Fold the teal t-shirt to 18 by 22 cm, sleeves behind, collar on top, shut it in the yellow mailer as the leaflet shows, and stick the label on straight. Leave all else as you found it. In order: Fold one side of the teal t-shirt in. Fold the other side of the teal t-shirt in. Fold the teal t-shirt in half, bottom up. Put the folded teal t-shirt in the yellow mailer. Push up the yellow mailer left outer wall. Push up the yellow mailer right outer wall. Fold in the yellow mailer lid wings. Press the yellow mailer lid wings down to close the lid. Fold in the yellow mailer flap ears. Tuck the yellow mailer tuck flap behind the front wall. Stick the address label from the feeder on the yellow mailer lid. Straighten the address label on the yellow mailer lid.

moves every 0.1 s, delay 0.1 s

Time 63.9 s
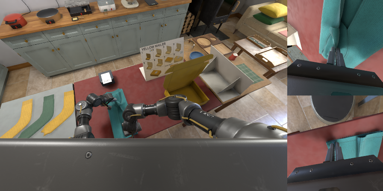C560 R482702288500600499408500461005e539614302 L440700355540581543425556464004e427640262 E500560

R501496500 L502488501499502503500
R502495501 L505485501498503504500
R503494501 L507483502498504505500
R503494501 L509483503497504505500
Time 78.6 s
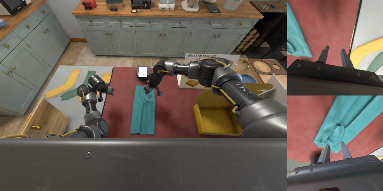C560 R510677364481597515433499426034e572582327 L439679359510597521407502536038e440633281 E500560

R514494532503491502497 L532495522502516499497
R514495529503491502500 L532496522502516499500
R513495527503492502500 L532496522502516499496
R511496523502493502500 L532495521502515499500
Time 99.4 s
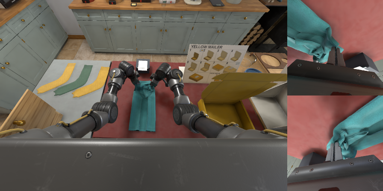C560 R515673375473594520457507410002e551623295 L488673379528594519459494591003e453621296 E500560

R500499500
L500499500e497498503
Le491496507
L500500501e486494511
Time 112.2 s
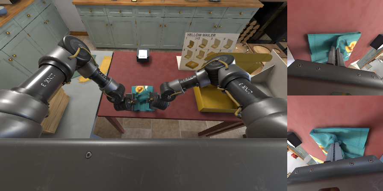C560 R510675344479582553498554416002e582585325 L483675341523582553502445584003e433566332 E500560

Re527540473
Re523539471
Re519538469
Re514536468
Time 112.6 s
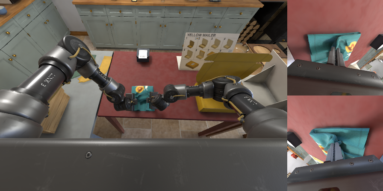C560 R510675344479582553498554416002e589598316 L483675341523582553502445584003e433566332 E500560

Re511536466
Re507534466
Re504533465
Re500530465
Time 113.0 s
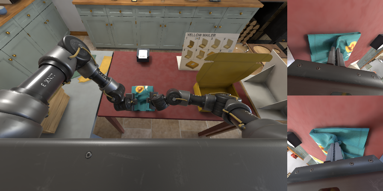C560 R510675344478582553498554416002e594616299 L483675341523582553502445584003e433566332 E500560

Re497529464
Re494526465
Re491525465
Re490521469
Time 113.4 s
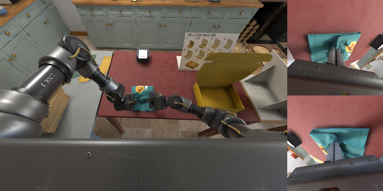C560 R510675344478582553498554416002e593625287 L483675341523582553502445584003e433566332 E500560

hold
hold
hold
hold
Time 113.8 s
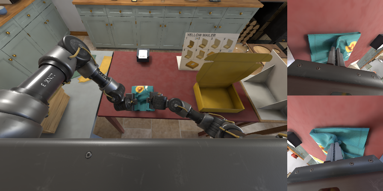C560 R510675344478582553498554416002e590630279 L483675341523582553502445584003e433566332 E500560

R500500500
hold
hold
hold
Le482511497
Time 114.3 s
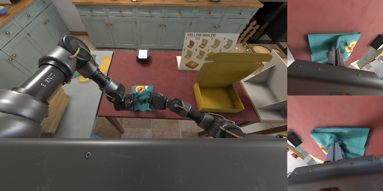C560 R510675344478582554498554416002e590630279 L483675341523582553502445584003e433566332 E500560

Re499502497 Le463524492
Le455533487
Le457535483
L499499501e460537479
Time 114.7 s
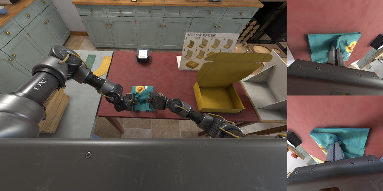C560 R510675344478582553498554416002e590631279 L483675341523582553502446584003e422574329 E500560

Le465537477
Le470537474
Le474538471
Le478537469
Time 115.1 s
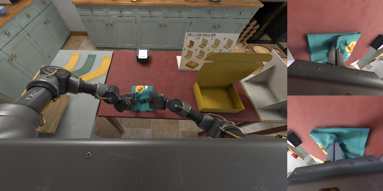C560 R510675344478582553498554416002e590631279 L483675341523582552502446584003e405593316 E500560

L499500500e482537468
Le486535467
Le491534467
L500499501501499500500e494533465
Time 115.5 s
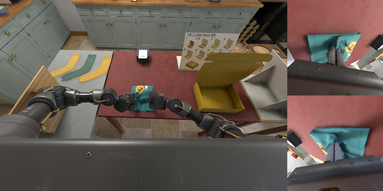C560 R510675344478582554498554416002e590631279 L483675341524582552502446584003e400604307 E500560

Le498533464
Le501531464
L500500500e504530464
Le507528463
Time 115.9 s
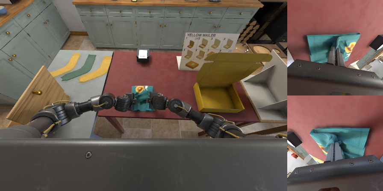C560 R510675344478582554498554416002e590631279 L483675341523582553502446584003e399621288 E500560

L499499500e510526463
Le514525463
L499500500e515521467
Le510512481
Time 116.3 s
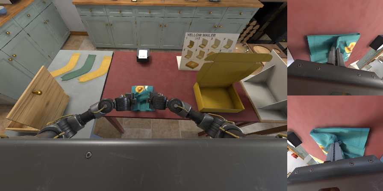C560 R510675344478582554498554416002e590631279 L483675341524582553502446584003e405631273 E500560

hold
hold
hold
hold
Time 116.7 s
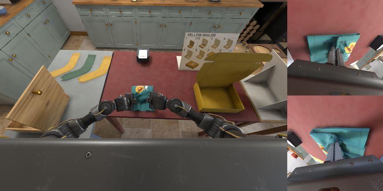C560 R510675344478582553498554416002e590631279 L483675341524582553502445584003e406632271 E500560

hold
R499498500504500500500 L501498500504500500500
R500498499507500499500 L501498499507499500500
R501499498509501499500 L499498499509499501500
R501499498510501499500 L499498498510499501500
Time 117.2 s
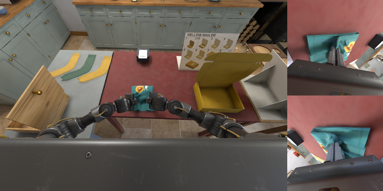C560 R510674344479579557498558419002e593628283 L483675341523579557502441581003e402630274 E500560

R501498498511501499500 L499498498511499500500
R501498497511501499500 L499498498511499500500
R501499497511501499500 L498498499512499500500
R502498497512501499500e474486526 L498497499512499500500
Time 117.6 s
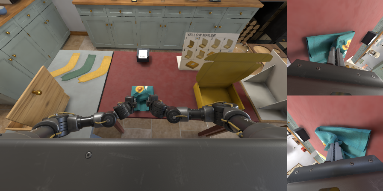C560 R510674343481568570498571430002e592616299 L483674340522569569501429570003e400624283 E500560

R502498498512501499500e470497514 L498497499512499501500
R501498498512501499500e470508501 L499497498513498501500
R501498498512501499500e475517489 L499498497513498501500
R501497497512501499500e484525476 L499497498512498500500
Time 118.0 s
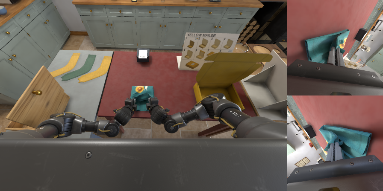C560 R511673342482556581499582443002e582618301 L483673339521556580501418557003e406628281 E500560

R501498497511502499500e492530465 L499497498511499500500e509512483
R501499497511502499500e497529460 L500498498511499500500e508513478
R501499498511501499500e498523464 L499498498510499501500e508512478
R502498498509501499500e499517471 L499498499508499501500
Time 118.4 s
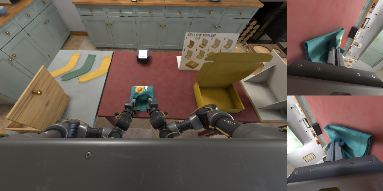C560 R511672341484545588499589455002e580626291 L483672339520544588501411545003e408631276 E500560

R501499499505501500500 L499499500505499500500
R501500500
R500500501501500500500
R500500500
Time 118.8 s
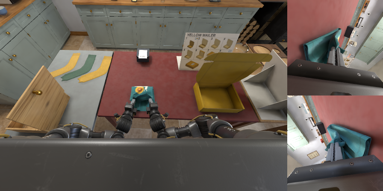C560 R511672341485537592499593462002e580631283 L482672339519537591501407538003e410633272 E500560

hold
hold
hold
hold
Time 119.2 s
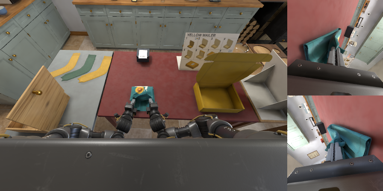C560 R511672341485537592499593463002e579631283 L482672339519537591501407538003e410633272 E500560

R500498500503500500500e500504493 L500498500503500500500e501504492
R500495500506500500500e499506488 L500495499507500500500e503506487
R500494499508500500500e498508485 L500494499509500500500e504506487
R500493499510500500500e497507485 L500493500509500500500e504505489
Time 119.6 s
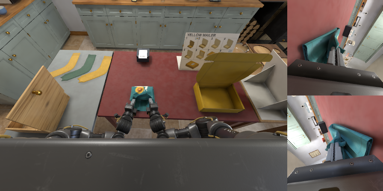C560 R511670341485531594499595469002e579633279 L483670339519530593501405530003e411635269 E500560

R500494499510500500500e497507485 L499494501509500500500e504505489
R500493501510500500500e497506486 L499494500510500500500e505505489
R500493500509500500500e497506488 L499494499509500500500e505504489
R501494499508500500506e497505489 L500494499508500500505e504504490
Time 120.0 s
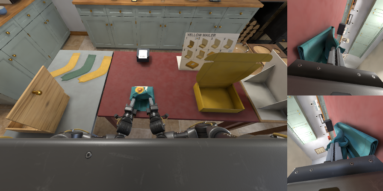C560 R511668341485518597499598482002e578635274 L482668339520518596501402518003e413637264 E500560

Re498503491 Le503503491
R500499499
hold
R500500500500500500507 L500500500500500500507
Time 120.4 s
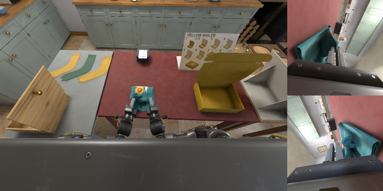C560 R511667341484514598499599486007e577636271 L482667339520514597501401514007e413638262 E500560

Re500502495 Le500502494
R500499500500500500507 L500500499500500500507
Re501503492 Le500503491
R500500499500500500507 L500499499500500500507
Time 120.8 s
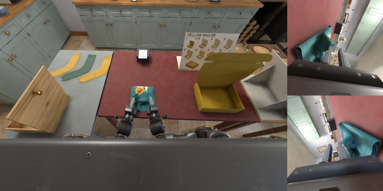C560 R511667341485514598499599486021e578637270 L482667339520514597501401514021e413638260 E500560

Re500503491
R500500498 L499500499
R501500492499500500500e503504485 L498500494499500500500
R502498486498500500500e505505479 L497499487498500500500e496502485
